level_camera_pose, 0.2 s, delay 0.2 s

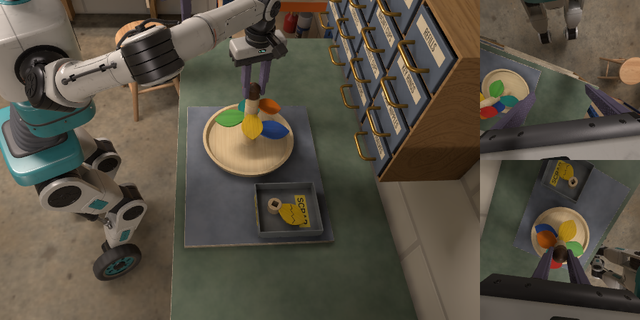R 74 727 731, 1 100 0, -93 1 -36, 34. L -152 659 981, 0 100 0, -54 0 84, 128. Camera 1762, 4 82 57, 100 -5 0
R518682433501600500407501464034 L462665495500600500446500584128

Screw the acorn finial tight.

R519684433500600500401500511024
